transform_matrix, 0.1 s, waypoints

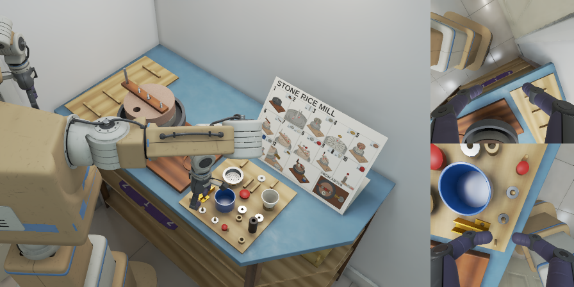R 177 -461 65, -1 2 -100, -91 41 2, 26, tips 0 -22 130, 0 21 131. L 411 92 255, 0 1 -100, 90 43 0, 61, tips 0 39 146, 0 -39 146. Base. Camera -560 -533 1229, 64 2 -77, 4 -100 0
right matrix: -0.407 -0.913 -0.014 0.177 -0.913 0.407 0.018 -0.461 -0.010 0.020 -1.000 0.065; gripper: 0.026; thumb: 0.000 -0.022 0.130; index: 0.000 0.021 0.131
left matrix: -0.428 0.904 0.002 0.411 0.904 0.428 0.006 0.092 0.004 0.004 -1.000 0.255; gripper: 0.061; thumb: 0.000 0.039 0.146; index: 0.000 -0.039 0.146
base: 0.000 0.000 0.000

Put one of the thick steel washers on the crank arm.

right matrix: -0.401 -0.916 -0.010 0.173 -0.916 0.401 0.002 -0.463 0.002 0.010 -1.000 0.051
left matrix: -0.440 0.898 0.003 0.411 0.898 0.440 0.005 0.092 0.003 0.005 -1.000 0.255; gripper: 0.062
base: 0.000 0.000 0.001
